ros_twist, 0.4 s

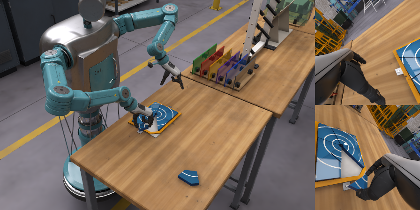R 461 -120 62, 0 -1 -100, 80 60 -1, 29, tips 15 15 124, 15 75 125, 6 44 63. L 446 197 104, 0 0 -100, -98 -22 0, 72, tips 15 12 123, 15 -105 124, 6 -44 74. Base. Camera 1034 -1046 1028, -38 69 -61, 87 50 3

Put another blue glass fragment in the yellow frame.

right_twist: {linear: {x: -0.013, y: 0.139, z: -0.001}, angular: {x: 0.00, y: 0.00, z: 1.43}}
right_gripper: {position: 0.014}
right_thumb: {thumb_x: 0.000, thumb_y: 0.000, thumb_z: 0.000}
right_index: {index_x: 0.000, index_y: 0.000, index_z: 0.000}
right_middle: {middle_x: 0.000, middle_y: 0.000, middle_z: 0.000}
left_twist: {linear: {x: 0.000, y: 0.000, z: 0.000}, angular: {x: 0.00, y: 0.00, z: 0.00}}
left_gripper: {position: 0.072}
left_thumb: {thumb_x: 0.000, thumb_y: 0.000, thumb_z: 0.000}
left_index: {index_x: 0.000, index_y: 0.000, index_z: 0.000}
left_middle: {middle_x: 0.000, middle_y: 0.000, middle_z: 0.000}
cmd_vel: {linear: {x: 0.000, y: 0.000}, angular: {z: 0.000}}
